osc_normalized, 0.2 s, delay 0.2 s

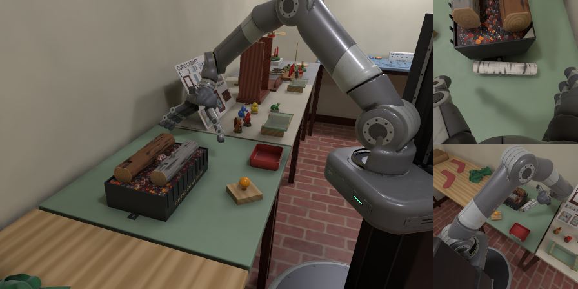R 496 -413 76, 37 42 -83, 75 -67 0, 152, tips 0 -118 158, 30 117 161, 0 117 161, -30 118 160. Base. Camera 618 625 528, -18 -89 -43, -98 19 2

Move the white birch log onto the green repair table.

[0.021, 0.020, -0.040, 0.000, 0.000, 0.007, -1.00, 0.000, 0.057, 0.049, 0.000, -0.060, 0.044, 0.000, -0.060, 0.044, 0.000, -0.067, 0.050, 0.000, 0.000, 0.000]
